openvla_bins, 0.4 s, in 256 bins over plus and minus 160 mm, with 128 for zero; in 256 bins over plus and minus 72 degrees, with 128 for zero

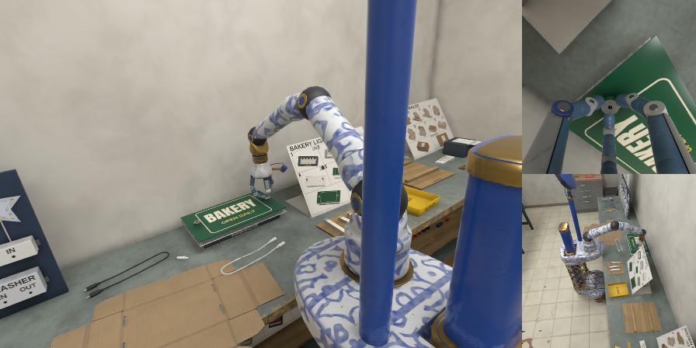R 14 88 1189, 11 92 37, -63 35 -69, 21, tips 0 -17 146, 17 10 146, -16 9 146. Base. Camera 594, -10 -93 -36

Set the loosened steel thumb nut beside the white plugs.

128 128 129 118 47 96 10 128 128 128 128 127 128 128 127 128 128 128 128
